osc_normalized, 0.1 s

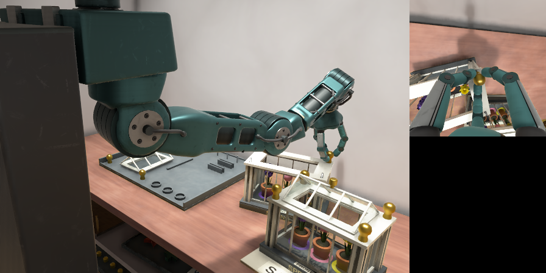R 720 -142 184, 20 -19 -96, -50 -86 6, 20, tips 0 -13 153, 15 9 153, -22 13 153. Base. Camera -274 -434 573, 74 58 -34, 62 -78 2

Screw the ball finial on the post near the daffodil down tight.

[0.005, -0.003, 0.000, -0.005, -0.001, -0.206, 0.94, 0.000, 0.013, -0.017, -0.041, -0.025, -0.024, 0.038, -0.022, -0.017, 0.000, 0.000, 0.000]
